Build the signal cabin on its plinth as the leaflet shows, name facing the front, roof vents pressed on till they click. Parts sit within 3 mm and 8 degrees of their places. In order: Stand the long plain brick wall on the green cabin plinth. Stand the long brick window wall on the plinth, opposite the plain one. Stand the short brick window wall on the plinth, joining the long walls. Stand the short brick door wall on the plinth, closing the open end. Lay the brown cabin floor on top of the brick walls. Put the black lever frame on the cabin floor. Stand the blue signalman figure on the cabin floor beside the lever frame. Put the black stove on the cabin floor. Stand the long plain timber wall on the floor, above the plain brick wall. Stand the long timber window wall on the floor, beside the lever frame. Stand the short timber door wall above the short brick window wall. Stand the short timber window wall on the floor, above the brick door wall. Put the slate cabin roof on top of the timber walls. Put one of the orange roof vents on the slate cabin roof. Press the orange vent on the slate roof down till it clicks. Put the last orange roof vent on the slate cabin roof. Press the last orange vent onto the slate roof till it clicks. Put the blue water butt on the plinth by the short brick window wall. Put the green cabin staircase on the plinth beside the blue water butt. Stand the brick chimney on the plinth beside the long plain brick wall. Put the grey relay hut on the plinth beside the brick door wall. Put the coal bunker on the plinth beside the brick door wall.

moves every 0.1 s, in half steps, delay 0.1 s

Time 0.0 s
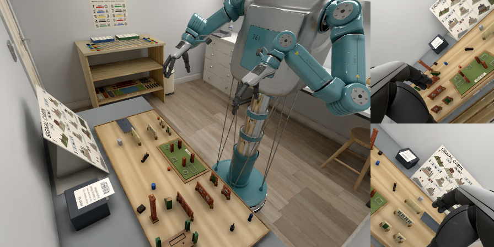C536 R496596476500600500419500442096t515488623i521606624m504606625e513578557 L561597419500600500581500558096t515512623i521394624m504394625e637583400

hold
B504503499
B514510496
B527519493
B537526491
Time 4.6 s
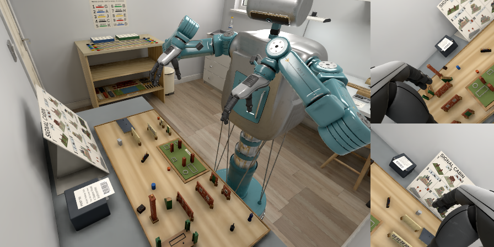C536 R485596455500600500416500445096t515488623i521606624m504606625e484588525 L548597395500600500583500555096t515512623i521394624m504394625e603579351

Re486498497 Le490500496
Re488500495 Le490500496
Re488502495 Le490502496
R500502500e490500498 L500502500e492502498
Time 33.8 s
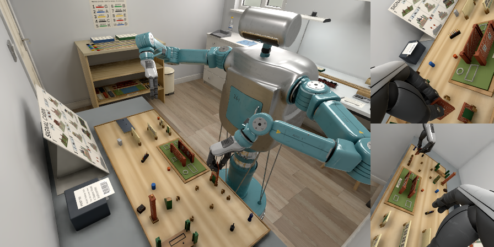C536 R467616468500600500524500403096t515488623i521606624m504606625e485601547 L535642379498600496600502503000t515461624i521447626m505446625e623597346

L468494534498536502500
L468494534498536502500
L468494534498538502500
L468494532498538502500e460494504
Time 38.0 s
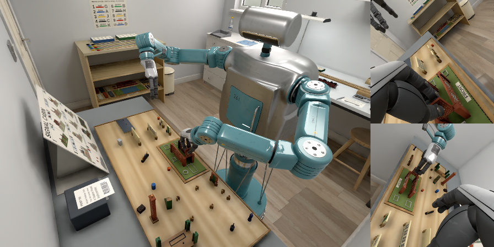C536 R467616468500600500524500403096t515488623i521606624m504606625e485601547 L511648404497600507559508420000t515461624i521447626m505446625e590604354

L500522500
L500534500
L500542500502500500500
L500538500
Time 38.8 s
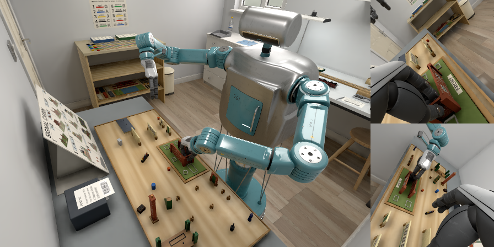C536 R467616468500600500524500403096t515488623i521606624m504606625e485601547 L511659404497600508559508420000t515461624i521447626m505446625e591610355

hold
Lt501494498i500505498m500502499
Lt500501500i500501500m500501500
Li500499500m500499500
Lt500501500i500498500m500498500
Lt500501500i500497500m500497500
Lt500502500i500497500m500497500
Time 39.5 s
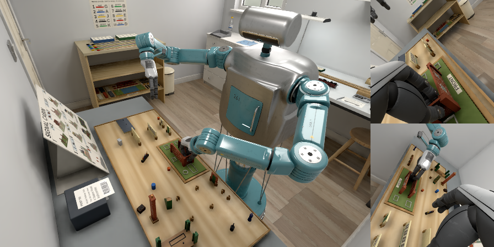C536 R467616468500600500524500403096t515488623i521606624m504606625e485601547 L511659404497600508559508420004t515463624i521445626m505444625e591610355

Lt500505500i500493500m500495500
hold
Lt500502500i500496499
Lt500501500
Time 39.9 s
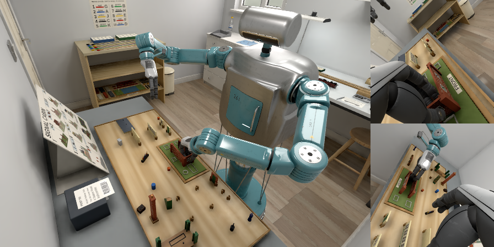C536 R467616468500600500524500403096t515488623i521606624m504606625e485601547 L511659404497600508559508420013t515467624i521439626m505439625e591610355

L500492500
L500478500
L500468500
L500468500
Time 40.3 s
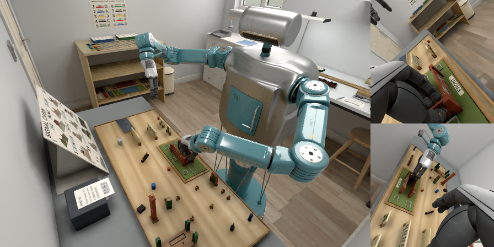C536 R467616468500600500524500403096t515488623i521606624m504606625e485601547 L511655404497600508559508420014t515467624i521438625m505439625e591608354

L500476500
L500488500
hold
hold
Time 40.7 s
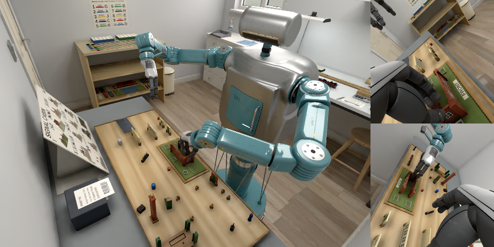C536 R467616468500600500524500403096t515488623i521606624m504606625e485601547 L511652404497600508559508420014t515467624i521438625m505439625e591607354

L510490491500494500500t500501500i500499500m500499500
L521480481500488500500e529480483
L525480475498480500500
L525488477498472500500
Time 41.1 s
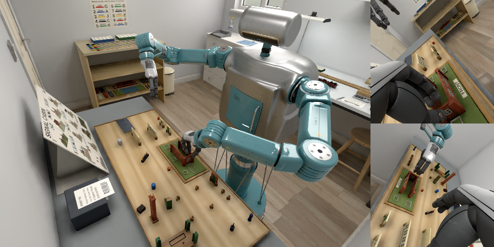C536 R467616468500600500524500403096t515488623i521606624m504606625e485601547 L514649401496600507566508425015t515468624i521438625m505438625e596604351

L521496481498468498500
L517498485498464498500
L513498487500464500500
L515498489500464500500
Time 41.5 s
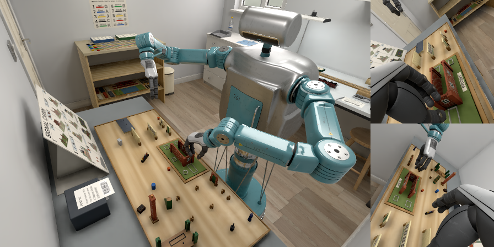C536 R467616468500600500524500403096t515488623i521606624m504606625e485601547 L518648397495600505582507444016t515468624i521438625m505438625e603602349

L517498487498462498500
L517498485498462498500
L517498483500462498500
L519498481500462498500
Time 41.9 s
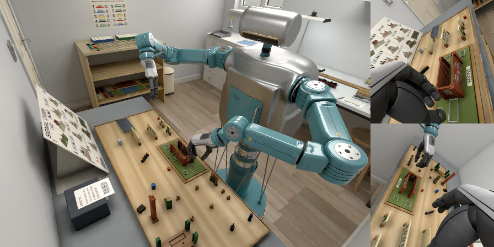C536 R467616468500600500524500403096t515488623i521606624m504606625e485601547 L521648394495600503595505468016t515468624i521438625m505438625e609601347

L521498481498464498500e520492495
L523500479498464498500
L523500479500462498500
L521500481500462498500
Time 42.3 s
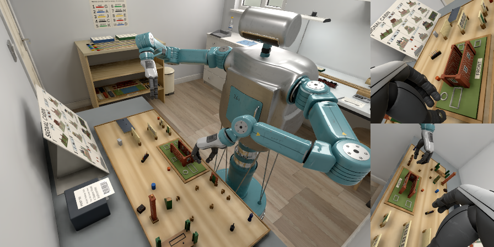C536 R467616468500600500524500403096t515488623i521606624m504606625e485601547 L526648390496600502600504495016t515468624i521438625m505438625e613600347

L519500483498464498500
L517500485498464496500
L515500485500462496500
L515500487500462498500
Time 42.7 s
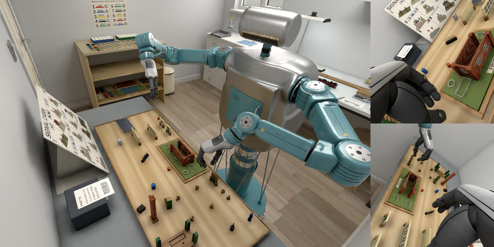C536 R467616468500600500524500403096t515488623i521606624m504606625e485601547 L530648386498600500598502521016t515468624i521438625m505438625e614601347

L515500487500464498500
L513502489500464498500
L517504483500466498500e496496500
L523506479500472498500
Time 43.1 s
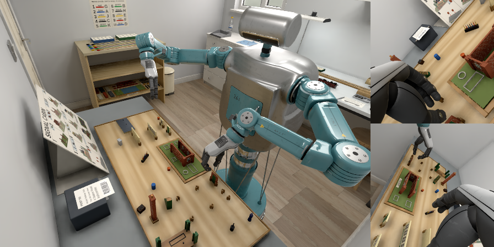C536 R467616468500600500524500403096t515488623i521606624m504606625e485601547 L533648383499600500589501546016t515468624i521438625m505438625e612602347

L525508477500480498500
L523514479500486498500
L515510487
hold
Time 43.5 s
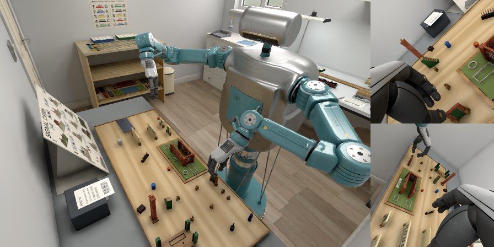C536 R467616468500600500524500403096t515488623i521606624m504606625e485601547 L537650379499600500583500556016t515468624i521438625m505438625e616602347

hold
hold
L496512506
L491524512
L491536516
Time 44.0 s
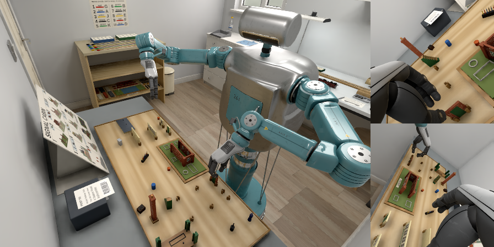C536 R467616468500600500524500403096t515488623i521606624m504606625e485601547 L537652380500600500583500555016t515468624i521438625m505438625e615603347

L491540514
L496538508
L498530504
L500516502
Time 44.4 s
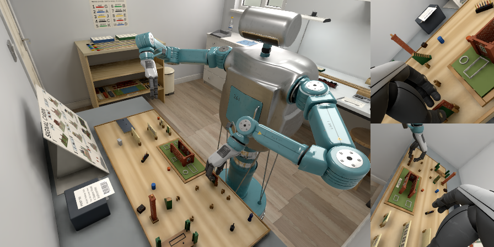C536 R467616468500600500524500403096t515488623i521606624m504606625e485601547 L536659382500600500583500555016t515468624i521438625m505438625e613607348

L500506500
hold
Lt500498500i500502500m500503500
Lt500495500i500504500m500505500
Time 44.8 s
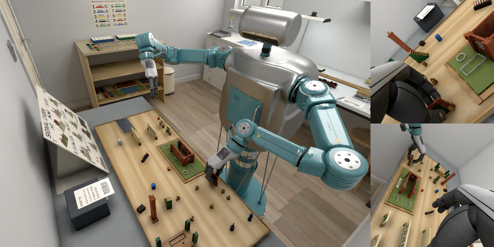C536 R467616468500600500524500403096t515488623i521606624m504606625e485601547 L536661382500600500583500555015t515468624i521438625m505438625e613608348

hold
Lt500496500i500504500m500505500
Lt500496500i500504500m500505500
Lt500496500i500504500m500505500
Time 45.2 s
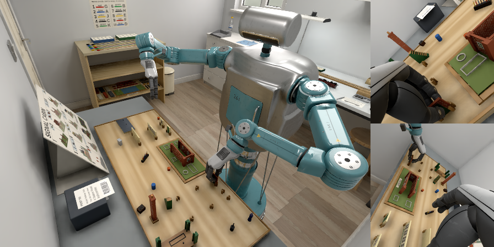C536 R467616468500600500524500403096t515488623i521606624m504606625e485601547 L536661382500600500583500555004t515463624i521443625m505445626e613608348

Lt500496500i500505500m500505500
Lt500501500i500505500m500500499
Lt500498499i500503500m500502499
Lt501492497i499502498m500503498
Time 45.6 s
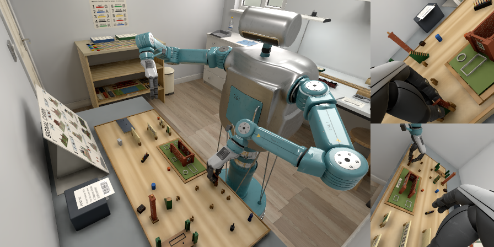C536 R467616468500600500524500403096t515488623i521606624m504606625e485601547 L535660382500600500583500555002t515463625i522446626m505446626e613608348

Lt501487496i499505497m500505498
Lt502485495i499507497m500506498
hold
Lt501487496i499508497m500506497
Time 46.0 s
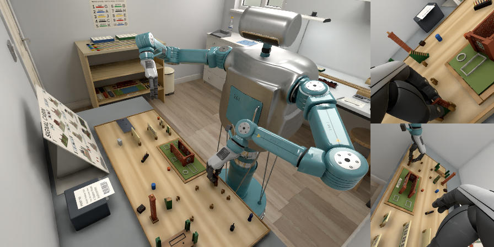C536 R467616468500600500524500403096t515488623i521606624m504606625e485601547 L536661382500600500583500555000t515460624i521446625m504446626e613608348

hold
hold
L500482500
L498462502
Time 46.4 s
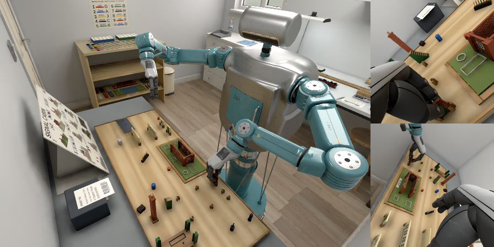C536 R467616468500600500524500403096t515488623i521606624m504606625e485601547 L536659382500600500583500555000t515461624i521446625m504446626e613607348

L487444515498506500500
L477440529498516500500e466468500
L470454535498526500500
L472472533498532500500
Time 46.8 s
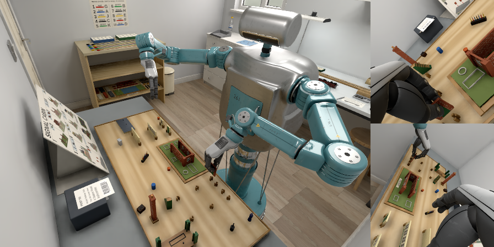C536 R467616468500600500524500403096t515488623i521606624m504606625e485601547 L531648387500600499588501547000t515461624i521446625m504447626e607602348

L477484529498536500500
L479490523498538500500
L479492523498538500500
L477490525498538502500
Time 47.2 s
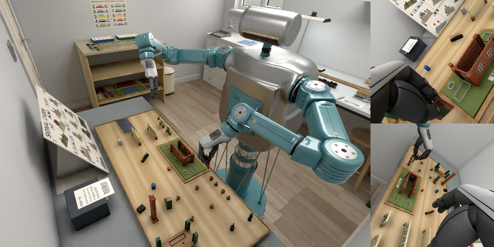C536 R467616468500600500524500403096t515488623i521606624m504606625e485601547 L527646392500600497598501521000t515461624i521446625m504447626e605601348

L472490531498536502500
L470492535498536502500
L468492536498538502500
L466492538498538502500e468490508
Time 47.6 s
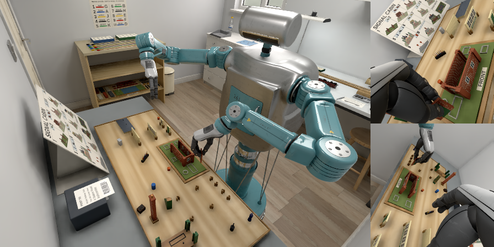C536 R467616468500600500524500403096t515488623i521606624m504606625e485601547 L521644399498600496600502494000t515460624i521446625m504447626e600600349

L466492538498536502500
L466490538498536502500
L466490538498536502500
L466490538498538502500
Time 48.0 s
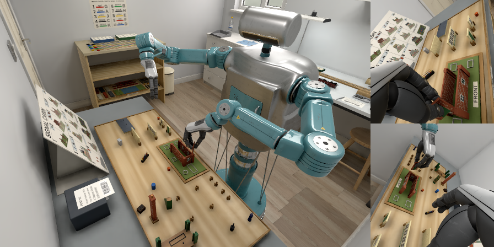C536 R467616468500600500524500403096t515488623i521606624m504606625e485601547 L513642407495600495595503468000t515460624i521446625m504447626e592598352

L468492536498538502500
L470494535500536502500
L474494531500536504500
L477496527500536504500
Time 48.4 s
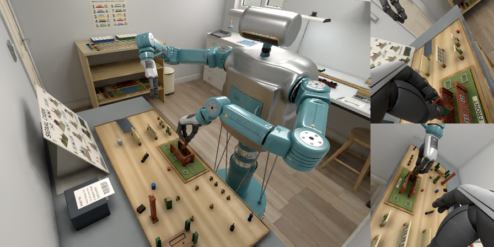C536 R467616468500600500524500403096t515488623i521606624m504606625e485601547 L507641415492600495583504444000t515460624i521446625m504447626e585598356

L481498523498538502500
L481498521498536502500
L477500527500534504500e469500520
L470506535500530502500
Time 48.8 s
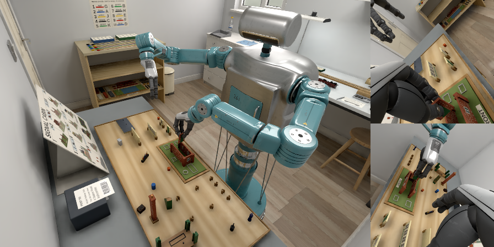C536 R467616468500600500524500403096t515488623i521606624m504606625e485601547 L502640420490599497565505424000t515460624i521446625m504447626e579598359

L470516533500524502500
L479522525500516502500
L489516511t500487495m500505498
hold
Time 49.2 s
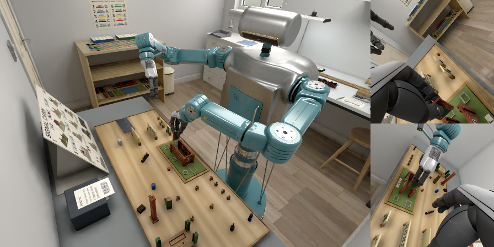C536 R467616468500600500524500403096t515488623i521606624m504606625e485601547 L498644425488599498555505417000t515460624i521446625m504447626e573601364

hold
hold
L500504502498502498500
L500506502496504498500
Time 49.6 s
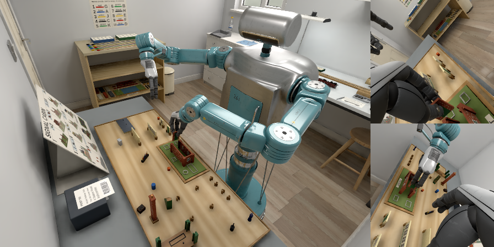C536 R467616468500600500524500403096t515488623i521606624m504606625e485601547 L498644425489599498555504416000t514460624i521446625m503446626e573601364

L500508502494504498500
L500508500494502500500
L500506500
L500506502
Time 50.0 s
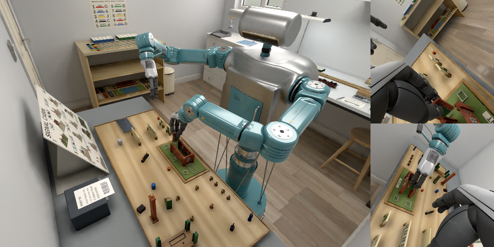C536 R467616468500600500524500403096t515488623i521606624m504606625e485601547 L498645425489599494553501415000t514460624i521446625m503446626e572601365

L500506502
L500506500
L502504500
L504504500500500498500
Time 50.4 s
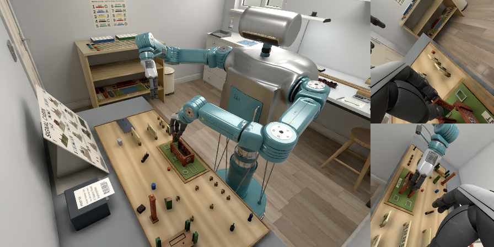C536 R467616468500600500524500403096t515488623i521606624m504606625e485601547 L498647425489599495553501415000t514460624i521446625m503446626e572601365

L500504500504500492500
L494504498509500488500
L492506496509500488500
L494506496506500490500
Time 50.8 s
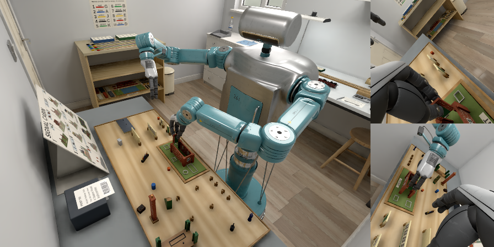C536 R467616468500600500524500403096t515488623i521606624m504606625e485601547 L497648425496600499553501415000t514460624i521446625m503446626e571603367

L498506498
hold
hold
hold
L500514500
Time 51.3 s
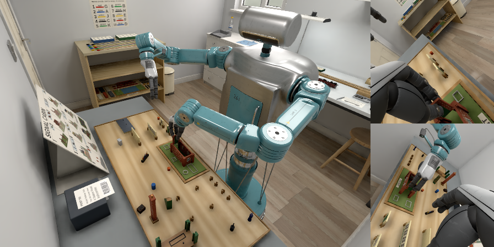C536 R467616468500600500524500403096t515488623i521606624m504606625e485601547 L497648425498600500553501415000t514460624i521446625m503446626e570603367

L500530500502500502500
L500540500
L500540498502500502500
L500534500
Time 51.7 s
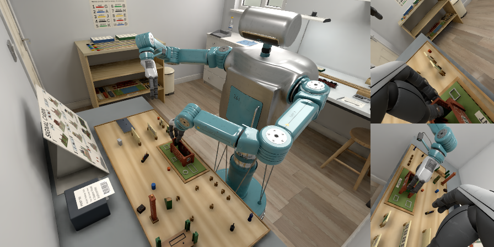C536 R467616468500600500524500403096t515488623i521606624m504606625e485601547 L497655425497600501553503415000t514460624i521446625m503446626e571608367

L500524500
L500512500e500500500
L500504500
hold
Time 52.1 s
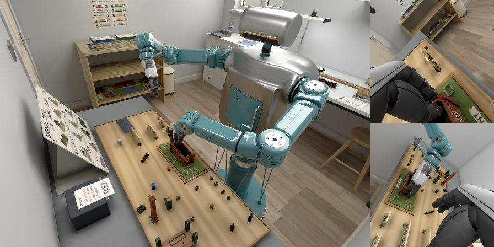C536 R467616468500600500524500403096t515488623i521606624m504606625e485601547 L497659425497600502553503415000t514460624i520446625m503446626e571609368

hold
Lt500494498i500504499m501503499
Lt499500500i500501500m500501500
Lt500501500i500499500m500499500
Lt500501500i500498500m500498500
Lt500502500i500497500m500497500
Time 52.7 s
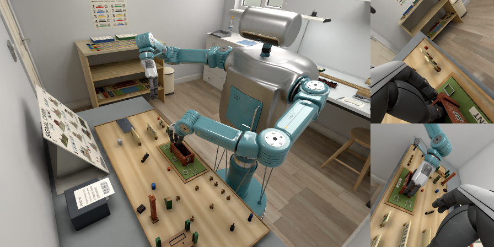C536 R467616468500600500524500403096t515488623i521606624m504606625e485601547 L497659425497600502553503415002t514462625i521445625m503445626e571609368

Lt500502500i500497500m500497500
Lt501505500i500494500m500494500
Li500496500m500495499
hold
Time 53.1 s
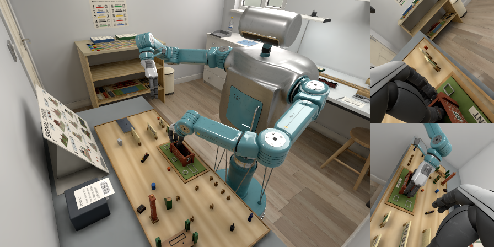C536 R467616468500600500524500403096t515488623i521606624m504606625e485601547 L497659425497600502553503415010t514466625i521440625m504440626e571609368

hold
L500492500
L500478500m501500500
L500468500
